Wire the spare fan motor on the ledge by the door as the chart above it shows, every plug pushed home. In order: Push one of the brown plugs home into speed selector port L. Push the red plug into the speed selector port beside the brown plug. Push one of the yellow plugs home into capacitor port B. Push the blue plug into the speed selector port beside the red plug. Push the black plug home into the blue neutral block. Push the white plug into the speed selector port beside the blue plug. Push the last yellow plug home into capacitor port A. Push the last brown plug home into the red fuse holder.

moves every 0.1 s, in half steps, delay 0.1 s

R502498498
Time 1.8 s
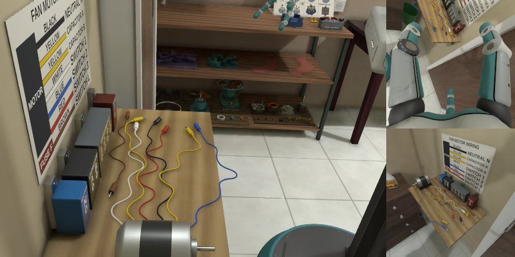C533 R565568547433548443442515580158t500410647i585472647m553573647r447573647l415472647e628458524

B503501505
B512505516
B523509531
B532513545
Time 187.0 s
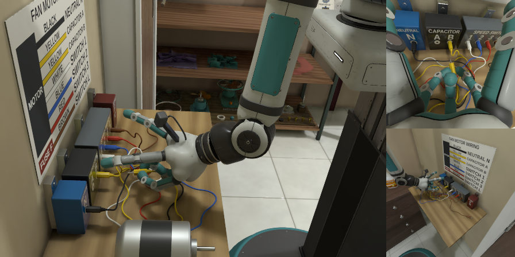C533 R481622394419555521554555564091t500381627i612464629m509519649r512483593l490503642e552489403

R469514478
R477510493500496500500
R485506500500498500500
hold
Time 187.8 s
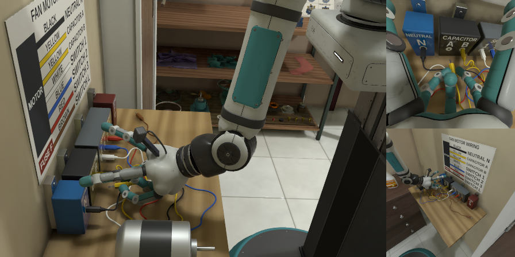C533 R473625390418554518551553568091t500381627i612464629m509519649r512483593l490503642e549495403

hold
R500498500500504506500
R497500497502510515500
R495502494503512518500
R495500496503512518500
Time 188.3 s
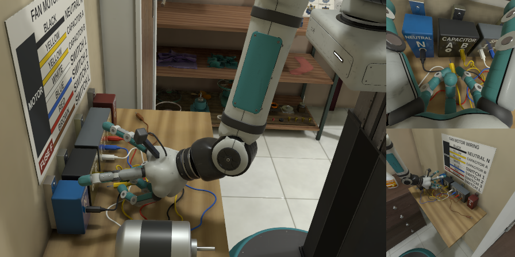C533 R472625389416550521550556566091t500381627i612464629m509519649r512483593l490503642e549498401

R489498501
R487500502
R484500503
R487500502
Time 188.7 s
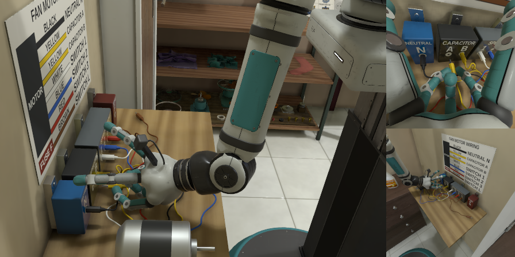C533 R470626389414543527549559564091t500381627i612464629m509519649r512483593l490503642e549503399

R489502501
R491502501
R492502504
R492502504
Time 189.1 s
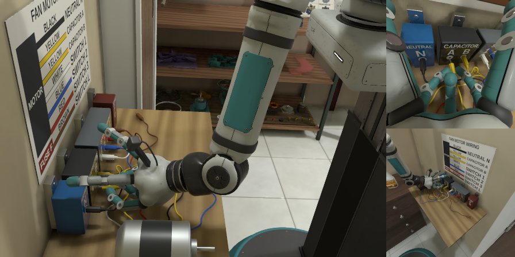C533 R467627389414543527549559564091t500381627i612464629m509519649r512483593l490503642e547505399

R493500502
R494498500
hold
hold
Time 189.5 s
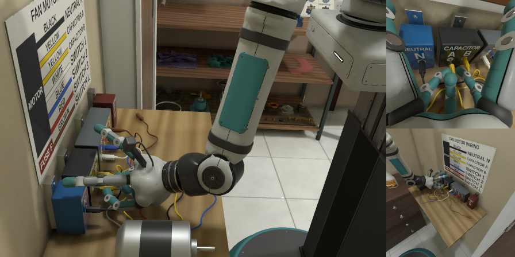C533 R465627389414543527549558564091t500381627i612464629m508519649r512483593l490503642e546505400

hold
hold
hold
R503498503
R506498502499500502500
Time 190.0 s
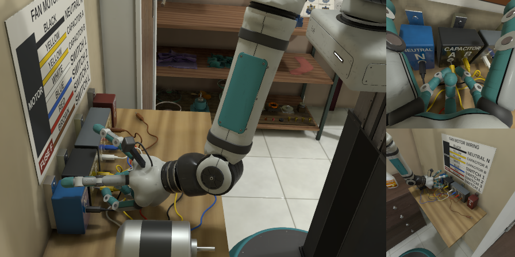C533 R465627389414543527549559564091t500381627i612464629m508518649r512483593l490503642e546506400

R508496502501496504500
R508496502500492506500
R505496504500492506500
R503496503502492507500
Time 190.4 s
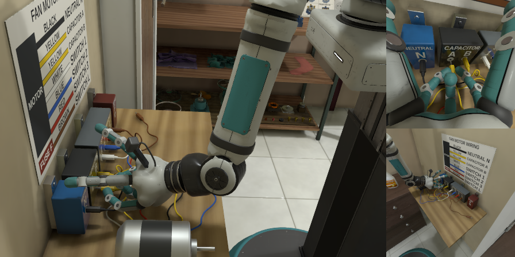C533 R466627389412541524546560566090t500381627i612464629m508518649r512483593l490503642e546506400

hold
hold
hold
R499498502
R497498501
